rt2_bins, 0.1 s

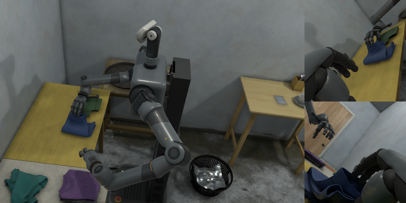R 457 -88 56, 6 78 -62, 5 62 78, 50, tips 17 14 124, 27 81 126, 6 81 125, -15 78 122. L 284 334 154, 24 -34 -91, -52 74 -42, 80, tips 17 2 123, 28 -95 125, 6 -95 125, -17 -95 121. Base. Camera 63 1248 1384, -3 -76 -65, -99 -6 12

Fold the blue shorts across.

0 128 128 129 128 128 128 83 128 128 128 128 128 128 128 128 128 128 132 128 128 128 128 128 128 128 42 128 128 128 128 128 128 128 128 128 128 128 128 128 128 128
